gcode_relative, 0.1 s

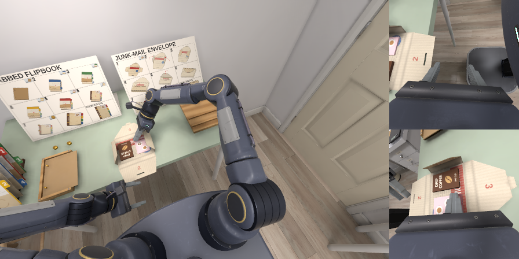R 531 64 22, -27 65 -71, 94 1 -35, 0. L 284 109 -1, 16 -62 -77, -98 0 -21, 68. Base. Camera 38 -27 702, 52 -22 -82, -39 -92 0

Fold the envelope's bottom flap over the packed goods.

G4 P0
